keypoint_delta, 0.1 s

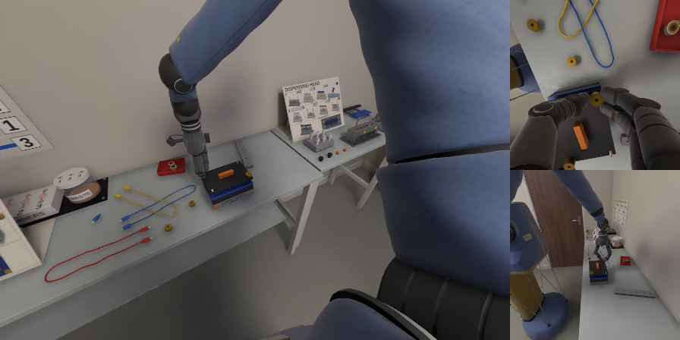R -202 472 533, 0 100 1, -21 -1 98, 17, tips 0 -20 177, 15 19 178, -15 20 178. Base. Camera 592, 0 66 75, 100 0 0

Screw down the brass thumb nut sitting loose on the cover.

R500500500498500505501500496t500502500i500495500m500499500 B500500500
